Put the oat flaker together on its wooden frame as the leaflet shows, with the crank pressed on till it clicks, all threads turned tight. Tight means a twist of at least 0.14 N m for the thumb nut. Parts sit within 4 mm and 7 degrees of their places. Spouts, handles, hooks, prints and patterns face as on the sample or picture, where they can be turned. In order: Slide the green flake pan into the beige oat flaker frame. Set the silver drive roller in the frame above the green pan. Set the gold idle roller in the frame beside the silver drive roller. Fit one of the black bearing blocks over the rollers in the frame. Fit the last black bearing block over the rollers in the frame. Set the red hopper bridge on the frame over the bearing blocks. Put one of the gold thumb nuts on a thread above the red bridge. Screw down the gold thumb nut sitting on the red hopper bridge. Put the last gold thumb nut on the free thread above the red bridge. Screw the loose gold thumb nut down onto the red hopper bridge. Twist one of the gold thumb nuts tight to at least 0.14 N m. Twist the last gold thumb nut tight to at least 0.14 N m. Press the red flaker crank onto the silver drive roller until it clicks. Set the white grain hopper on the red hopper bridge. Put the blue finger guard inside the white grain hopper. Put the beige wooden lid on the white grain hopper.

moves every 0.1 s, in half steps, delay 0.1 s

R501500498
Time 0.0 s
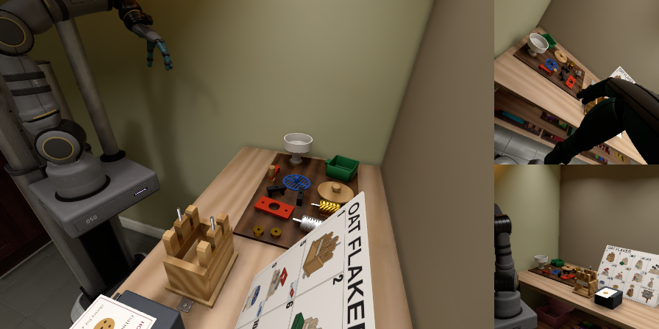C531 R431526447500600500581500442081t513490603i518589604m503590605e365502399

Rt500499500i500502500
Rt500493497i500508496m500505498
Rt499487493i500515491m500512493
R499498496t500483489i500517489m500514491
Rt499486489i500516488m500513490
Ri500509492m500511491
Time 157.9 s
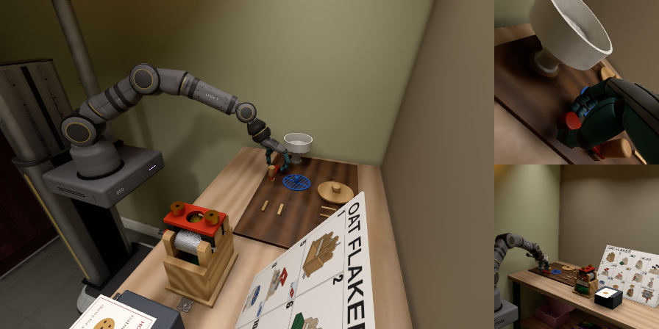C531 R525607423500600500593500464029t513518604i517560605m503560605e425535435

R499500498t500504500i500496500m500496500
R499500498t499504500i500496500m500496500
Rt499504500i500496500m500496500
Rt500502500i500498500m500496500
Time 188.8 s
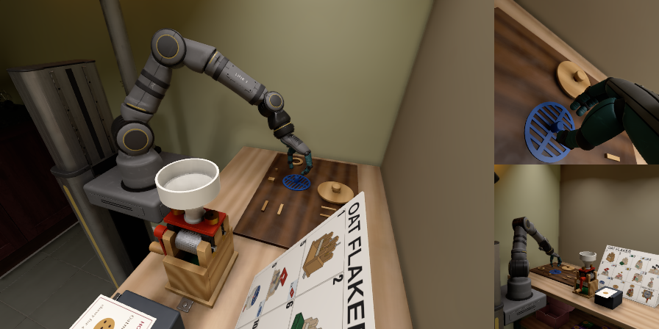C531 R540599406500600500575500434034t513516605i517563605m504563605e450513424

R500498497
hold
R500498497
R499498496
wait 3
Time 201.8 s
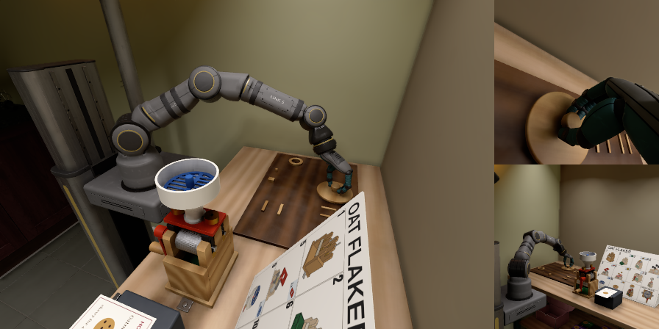C531 R566605389500600500564500423020t513521604i518552606m503554605e472536419

R499460498
R500468497
R500482497
hold
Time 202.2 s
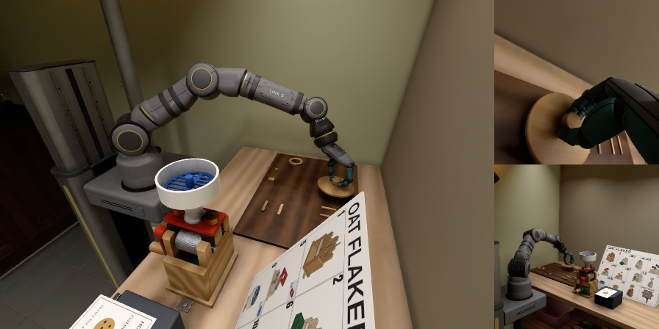C531 R566599389500600500564500423020t513520604i518552606m503553605e471534419

R500498500
hold
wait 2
R492472493500506500500
R483444488500512500500
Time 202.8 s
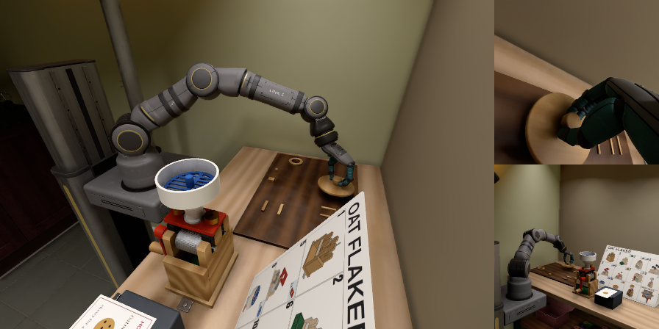C531 R566599389500600500564500423020t513520604i518552606m503553605e471534418

R466414476502522499500
R448400462502530499500
R427392448500538497500
R411390437499544498500t502511497i500491497
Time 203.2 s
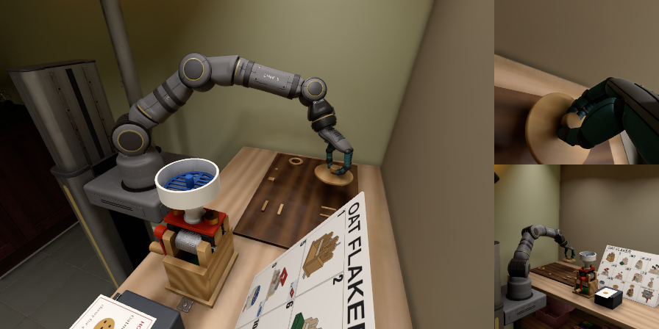C531 R560584385501600500553500415020t513520604i518552606m503553605e467528418

R400394430499546498500t502513497i500490497
R395400427500548500500t502514496i499489496m500497499
R391406425500548500500t501513497
R389410422500548500500
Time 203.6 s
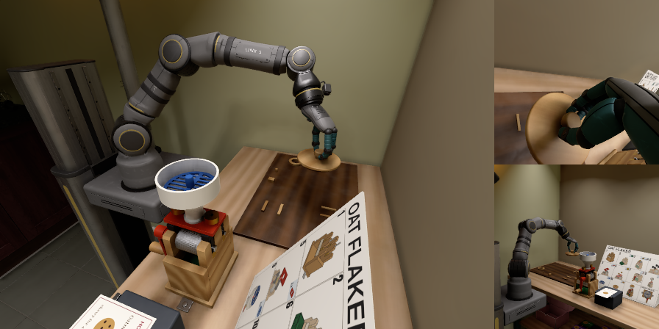C531 R545568375502600500531499405019t513521604i518552606m503553605e457517418

R388414420499546498500
R383418418499548498500
R382422417500548500500
R382426417500548500500
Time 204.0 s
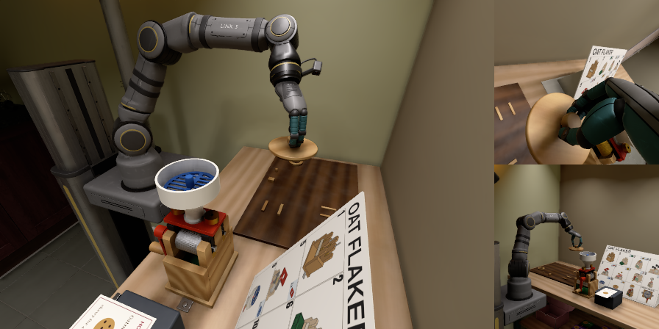C531 R523551359504600499499499400019t513521604i517552605m503553605e446509414

R381432415498548501500
R378436415497550500500
R374444413497550500500
R374454413497550500500
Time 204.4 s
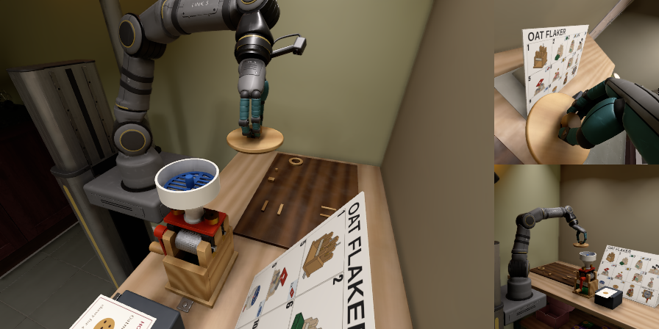C531 R502539345504600497470498405019t513521604i517552605m503553605e438505410

R382474417498548501500
R397492426498542501500
R422516444500530500500t502512497i500491497m501499500
R448532462t501509498i500492497
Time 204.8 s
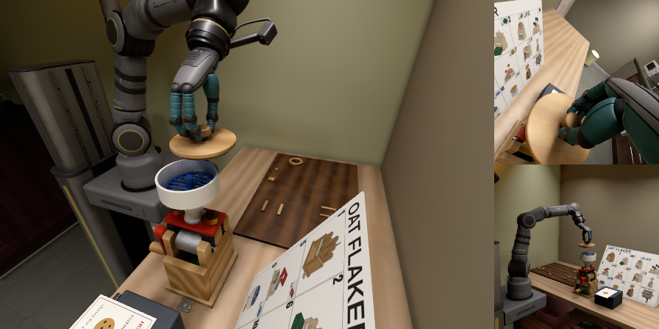C531 R482535331503600495445498417019t513521604i517552605m503553605e433504406

R472538481
R488534491498502501500m500499500
R498522497
hold
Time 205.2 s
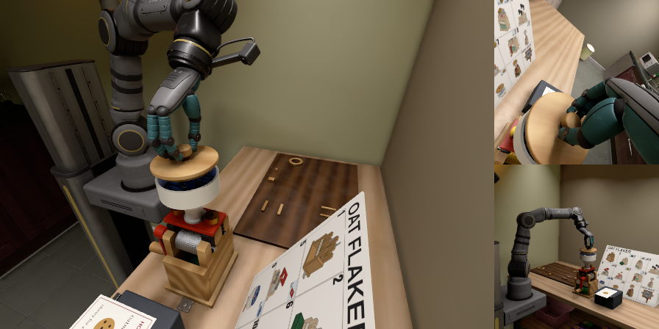C531 R476541327503600495441498419019t513521604i518552605m504554605e430503404

hold
hold
R502500499502500503500
R503500498504500505500
R503502498505500506500
